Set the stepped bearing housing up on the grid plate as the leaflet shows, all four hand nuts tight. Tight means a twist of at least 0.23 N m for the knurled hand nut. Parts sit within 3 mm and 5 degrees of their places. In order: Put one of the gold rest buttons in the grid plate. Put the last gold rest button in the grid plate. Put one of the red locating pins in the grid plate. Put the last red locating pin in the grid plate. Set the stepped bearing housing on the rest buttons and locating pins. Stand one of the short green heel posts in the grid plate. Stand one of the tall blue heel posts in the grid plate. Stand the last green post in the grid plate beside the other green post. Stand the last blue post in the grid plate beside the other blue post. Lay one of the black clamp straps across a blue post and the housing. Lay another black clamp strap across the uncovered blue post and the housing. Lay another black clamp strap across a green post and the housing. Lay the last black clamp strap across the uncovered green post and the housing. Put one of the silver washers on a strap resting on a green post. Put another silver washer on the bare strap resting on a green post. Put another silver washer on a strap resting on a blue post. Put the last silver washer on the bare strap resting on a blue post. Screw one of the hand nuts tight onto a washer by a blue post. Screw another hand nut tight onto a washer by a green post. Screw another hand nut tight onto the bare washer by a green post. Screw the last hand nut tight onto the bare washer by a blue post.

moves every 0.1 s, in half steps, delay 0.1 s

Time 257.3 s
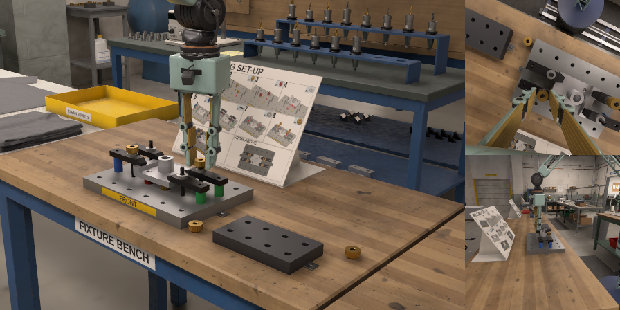C518 R482615603500600500408500539038e419452542

R500500500500418500500
R500500500500418500500
R500500500500418500500
R500500500500418500500
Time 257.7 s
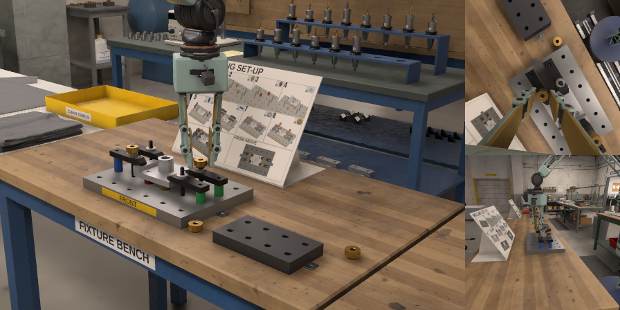C518 R482615603500600500401500486038e418452542

R500500500500418500500
R500500500500418500500
R500500500500418500500
R500500500500418500500
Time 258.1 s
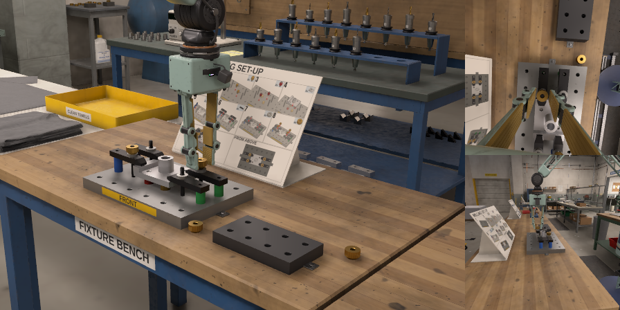C518 R482615603500600500433500426038e418452542

R500500500500420500500
R500500500500420500500
R500500500500418500500
R500500500500418500500
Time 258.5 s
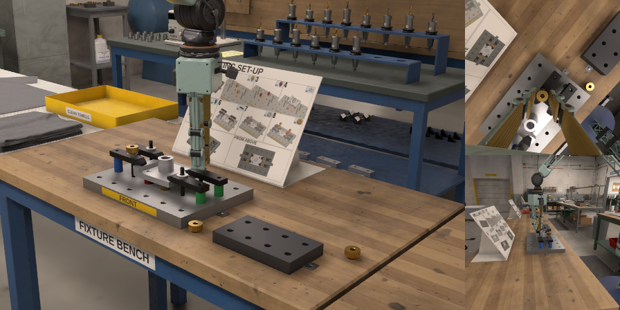C518 R482615603500600500480500402038e418452542

R500500500500418500500
R500500500500420500500
R500500500500420500500
R502500500500418500500
